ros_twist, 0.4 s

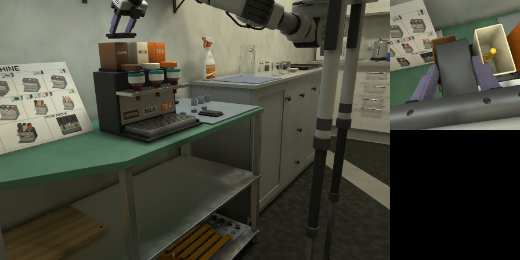R 738 480 1170, 64 -1 -77, 0 -100 2, 57. Base. Camera -131 1164 1103, 60 -75 -27, -79 -62 -3

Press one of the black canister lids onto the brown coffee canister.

twist: {linear: {x: -0.001, y: 0.039, z: -0.004}, angular: {x: 0.00, y: 0.00, z: 0.00}}
gripper: {position: 0.047}
cmd_vel: {linear: {x: 0.000, y: 0.000}, angular: {z: 0.000}}
